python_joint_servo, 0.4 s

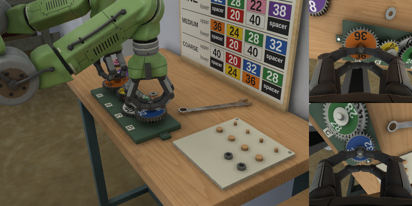R joints 1 -15 30 98 120 148 144, 409 -202 63, 0 0 -100, 91 -42 0, 12, tips 19 -14 131, 18 14 131, -18 6 127, -18 -6 127. L joints -27 -25 58 71 132 132 -103, 399 37 61, 0 0 -100, 14 -99 0, 13, tips 19 15 131, 18 -14 131, -18 -6 127, -18 6 128. Torso joints 809. Base. Camera 92 -864 466, 39 79 -47, 88 -47 -7
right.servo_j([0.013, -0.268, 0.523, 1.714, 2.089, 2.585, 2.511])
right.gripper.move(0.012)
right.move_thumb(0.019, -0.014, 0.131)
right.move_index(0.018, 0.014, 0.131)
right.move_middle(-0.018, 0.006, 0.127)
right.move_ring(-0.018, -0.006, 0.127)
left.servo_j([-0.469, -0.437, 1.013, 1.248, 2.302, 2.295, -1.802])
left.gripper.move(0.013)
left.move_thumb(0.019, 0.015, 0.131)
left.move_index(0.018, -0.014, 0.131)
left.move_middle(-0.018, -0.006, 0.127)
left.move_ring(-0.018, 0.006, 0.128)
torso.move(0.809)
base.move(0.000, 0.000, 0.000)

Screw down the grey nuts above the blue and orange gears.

right.servo_j([0.012, -0.260, 0.490, 1.747, 2.072, 2.607, 2.687])
right.gripper.move(0.000)
right.move_thumb(0.019, -0.007, 0.128)
right.move_index(0.018, 0.002, 0.125)
right.move_middle(-0.018, 0.003, 0.125)
right.move_ring(-0.018, -0.003, 0.125)
left.servo_j([-0.425, -0.513, 1.149, 1.144, 2.352, 2.223, -2.683])
left.gripper.move(0.000)
left.move_thumb(0.019, 0.007, 0.127)
left.move_index(0.018, -0.002, 0.125)
left.move_middle(-0.018, -0.003, 0.126)
left.move_ring(-0.018, 0.001, 0.125)
